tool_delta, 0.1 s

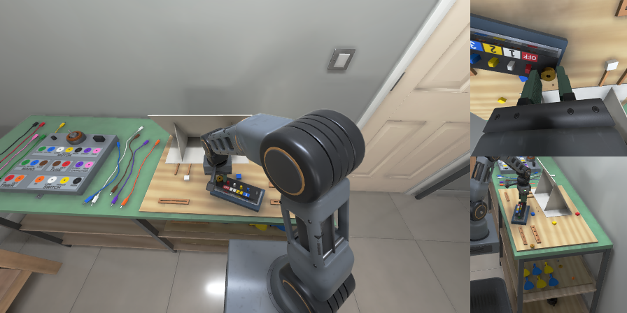R -60 565 371, 0 100 0, -100 0 -4, 29. Base. Head 2 50. Camera 661, 0 77 64, 100 0 0

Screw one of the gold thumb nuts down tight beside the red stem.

R500499500500500442500 B500500500
